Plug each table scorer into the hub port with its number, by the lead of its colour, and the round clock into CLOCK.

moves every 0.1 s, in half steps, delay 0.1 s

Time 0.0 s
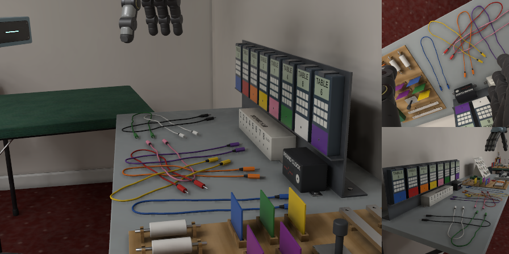C516 R475514486500600500535500594152t500408676i530590678m500590678r470590678e383377510

hold
Ri500503499r500503499
Ri500513494r500513494
Ri500520490r500520490
Ri500528483r500528483
Ri500522485r500522485
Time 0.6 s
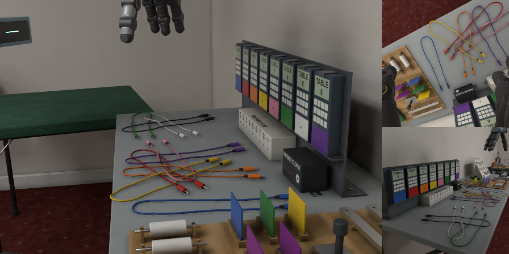C516 R475514486500600500535500594152t500408676i530605671m500590678r470605671e383377510

Ri500512491r500512491
Ri500506495r500506495
Ri500503497r500503497
hold
Ri500503498r500503498 B502500505
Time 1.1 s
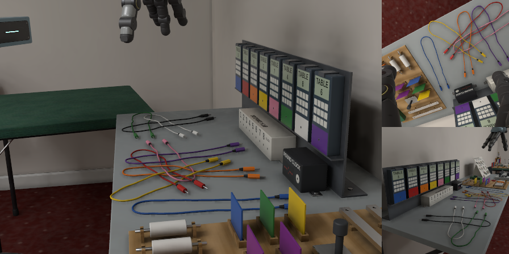C516 R475514486500600500535500594152t500407676i530622659m500590678r470622659e383377510

Ri500504496r500504496 B507500517
Ri500503497r500503497 B515500534
R504502504 B521501550
R504502504 B525501561
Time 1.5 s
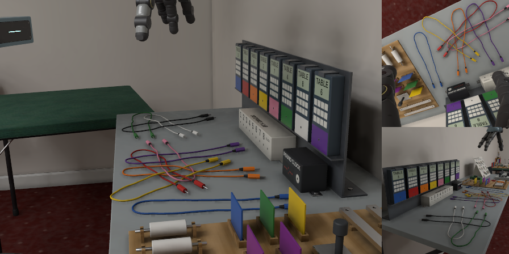C516 R482514495500600500529499596152t500407676i530625657m500590678r470625657e388377512

R502500506 B527502564
B527502562
B523501555
R498500498 B518501542
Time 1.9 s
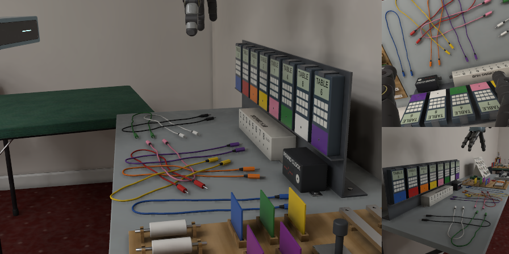C516 R502514525500600500511500599152t500407676i530625656m500590678r470625656e406377524

B512500527
R497498495 B505500512
hold
R497498495
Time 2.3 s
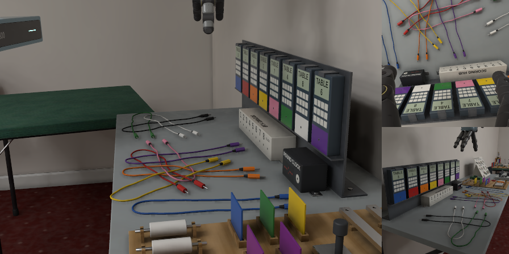C516 R508514536500600500504500600152t500407676i530625656m500590678r470625656e413377530

hold
hold
hold
hold
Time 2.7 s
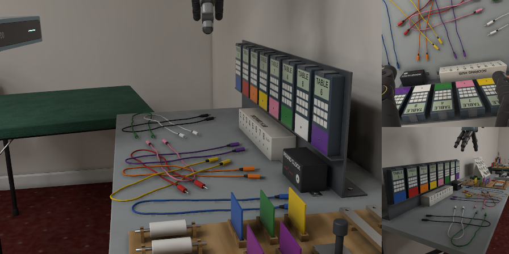C516 R507514535500600500504500600152t500407676i530625656m500590678r470625656e413377530

hold
R495510493500492500500t500501500
R489526485502480500500t500504500m500496500
R481554475504464501500t500507500m500493500
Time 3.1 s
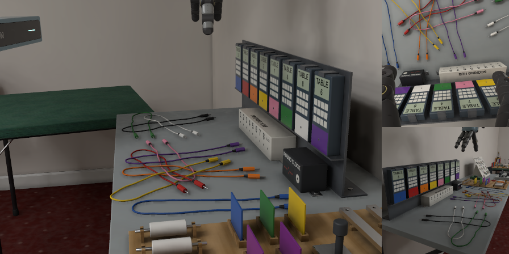C516 R507515534500600500500500600152t500408676i530625656m500590678r470625656e413377530

R474582468504454501500t500509500m500490500
R475602466504454501500t500510500m500490500
R478610471504458501500t500510499m500490499
R483612476502466498500t500508499m500490499
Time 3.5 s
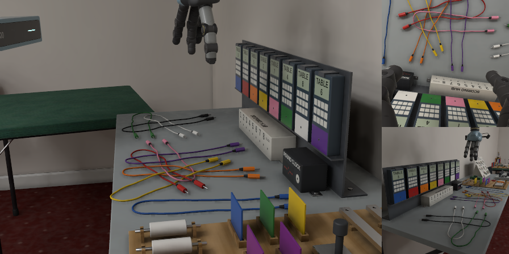C516 R502533528498600503470497595135t500419676i530625656m500578679r470625656e418383521

R484614480502472498500t500507500m500489500
R487610485502478500500t500506500m500489500
R489604485502482500500t500507500m500489500
R494580491500486500500t500508500m500489500
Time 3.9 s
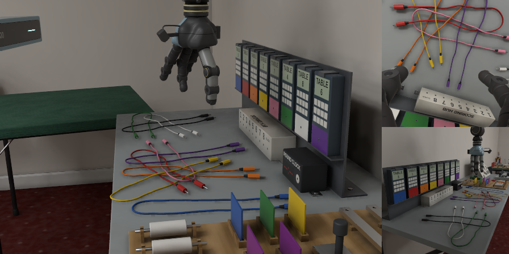C516 R499557524497600504452495587114t500427676i530625656m500564678r470625656e428395512

R495552495500492500500t500508500m500489500
R498524500t500508499m500488500
Rt500509500m500488497
Rt500509500m500488492
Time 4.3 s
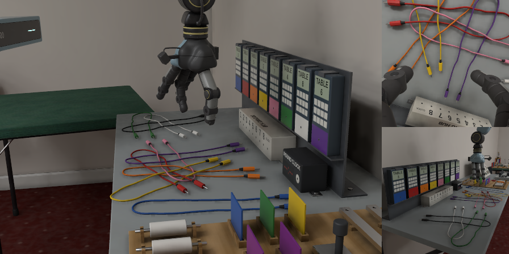C516 R498566523497600505447494585091t500436676i530625656m500551678r470625656e434403509

Rt500509500m500489487
Rt500509500m500490485
Rt500509500m500490490
Rt500510496m500490495
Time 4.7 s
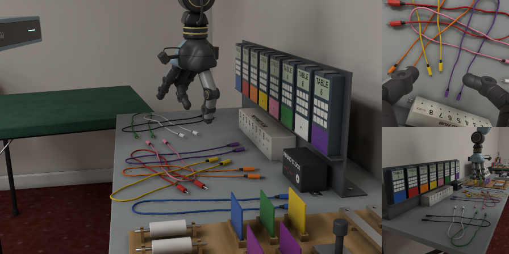C516 R498566523497600504447495585066t500446676i530625656m500535663r470625656e434402509

Rt500511491m500490499
Rt500511486m500490500
Rt500510485m500495500
Rt500510490m500494500
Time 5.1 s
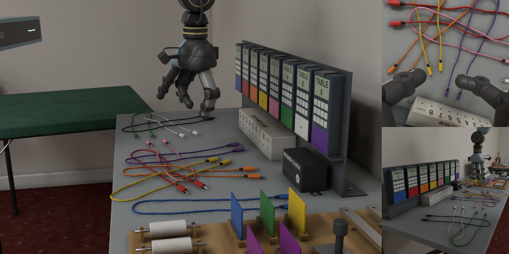C516 R498566523497600504447495585040t500460666i530625656m500524661r470625656e434402509

Rt500508495
Rt500507499
Rt500506500
Rt500506501
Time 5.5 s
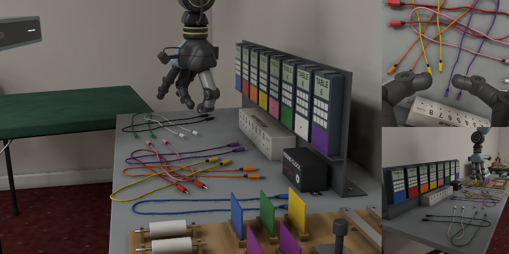C516 R498566523497600504447495585026t500470658i530625656m500519660r470625656e434402509

Rt500506500
Rt500505500
Rt500505500
R498502498t500500499m500498499
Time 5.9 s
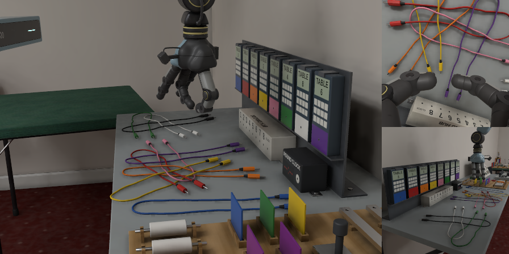C516 R498566523497600504447495585020t500476658i530625656m500519660r470625656e434402509

R497516497t500502498i500497503m500494497r500497503
R491536492t500501500i500500501m500499500r500500501
R486566489t500502500i500499501m500498500r500499501
R483588484500500498500t500502501i500501499m500503502r500501499
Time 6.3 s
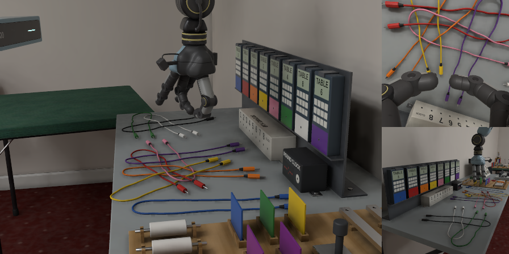C516 R497571522497600504447495585015t500477657i530624657m500516659r470624657e435404508

R479600483
R481594484m500502500
R484570486
R491544492
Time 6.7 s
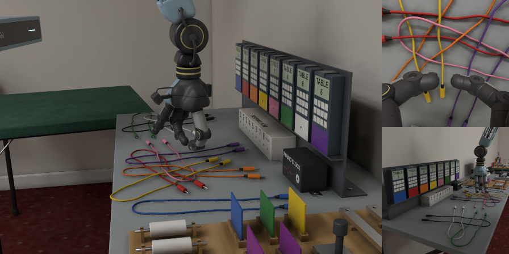C516 R493591519497600505447494585016t500479658i530623659m500518660r470623659e443416505

R495518495
R498506500
hold
hold
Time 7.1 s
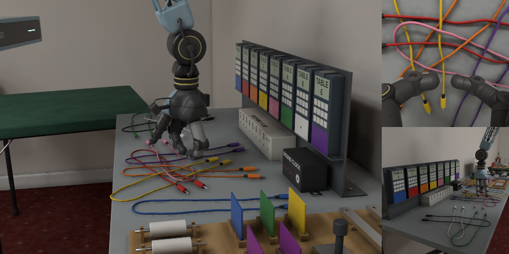C516 R492595518497600505447495585016t500479658i530623659m500518660r470623659e446420505

R514494509
R531488519500498500500
R551482531498496500500
R558482537498496500500
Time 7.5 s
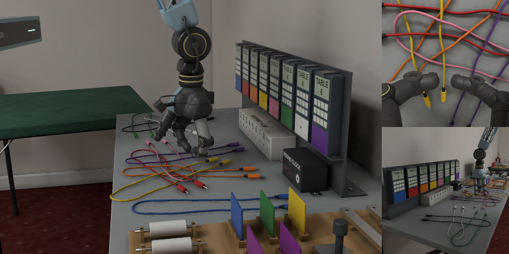C516 R496593521497600505446495584016t500479658i530623659m500518660r470623659e446421506

R547500530500496500500
R525526516
R509542504
R504544501
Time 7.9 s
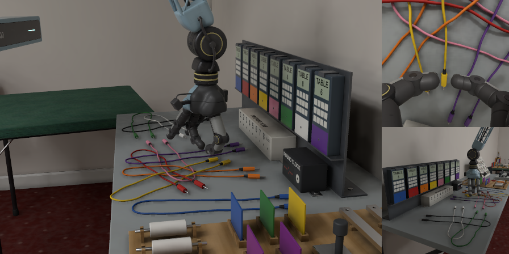C516 R504595526497600504445495583016t500479658i530623659m500518660r470623659e450424509

R500540502
R500534500
R498520500
hold
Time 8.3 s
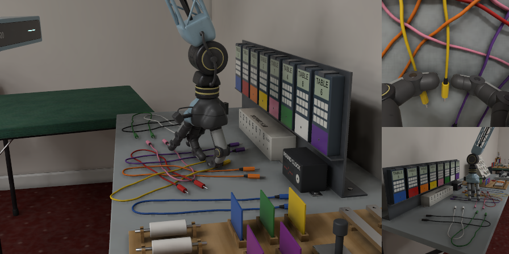C516 R504603526497600504445495583016t500479658i530623659m500518660r470623659e454431510

hold
hold
hold
Rt500503500i500502498m500497500r500502498
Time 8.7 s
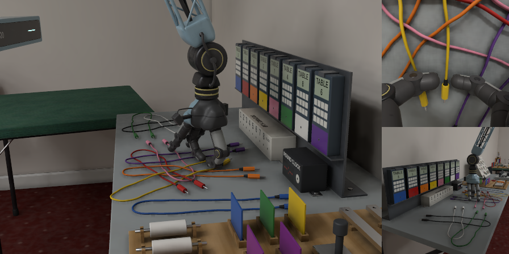C516 R504603526498600504445495583015t500479658i530623659m500518660r470623659e454431510

R500500500t500505500m500495500
hold
Rt500504500m500495500
Rt500504500m500495500
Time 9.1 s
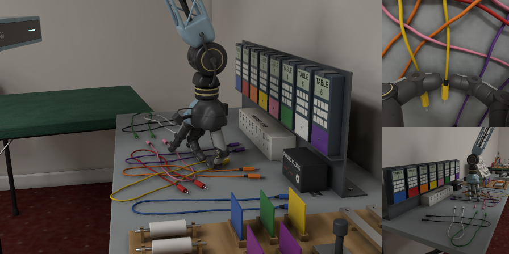C516 R504603526497600504445495583007t500483658i530622659m500514660r470622659e454431510

Rm500495500
R500498500t500504500m500495500
R500494500t500503498i500502498m500494497r500502498
R500488500t500511494i500499501m500483489r500499501
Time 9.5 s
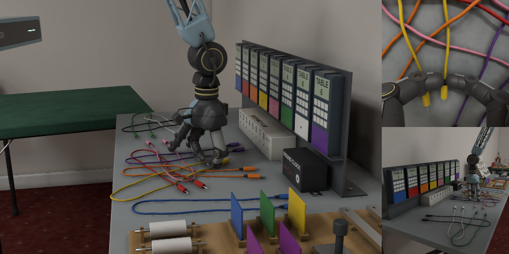C516 R504603526497600504445495583001t500486658i530622659m500510661r470622659e454431510

R500482500503500503500t500517488i500495504m500473480r500495504
R500472498505500505500t500519487i500492506m500471478r500492506
R499466496507500506500t500518488i500491507m500472479r500491507
R497466497509500506500i500492506r500492506
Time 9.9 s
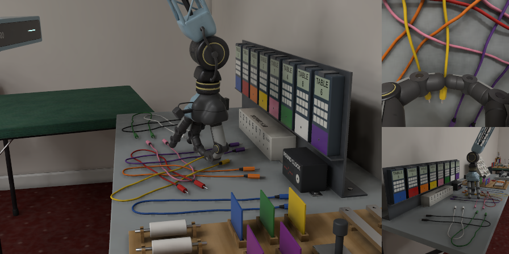C516 R504598525495600506445492583000t500488657i530616664m500508659r470616664e452429507

R497472497509500506500t500518488i500492505m500472479r500492505
R498484498i500494504r500494504
Ri500495503r500495503
Ri500494504m500471478r500494504
